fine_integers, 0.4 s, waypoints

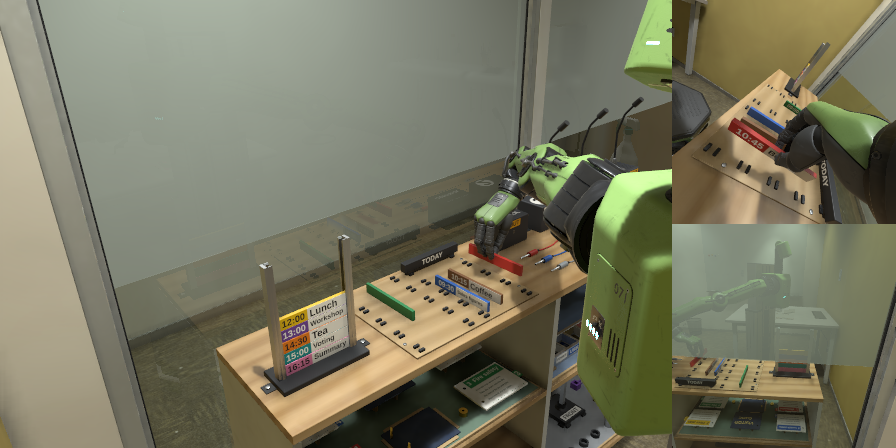R 48 -679 72, 12 9 -99, 83 53 15, 3, tips 15 38 125, 24 56 125, 6 56 126, -10 39 58. Base. Camera 402 494 698, 0 -91 -41, -100 3 -7
4793,-67924,7223,14786,26983,2159,312,1501,3785,12468,2384,5632,12533,578,5561,12557,-992,3851,5787,0,0,0

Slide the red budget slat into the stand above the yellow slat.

4810,-67946,17485,14796,26975,2133,0,1620,5327,11949,2233,4877,12249,539,4779,12176,-995,3922,5743,22,0,3
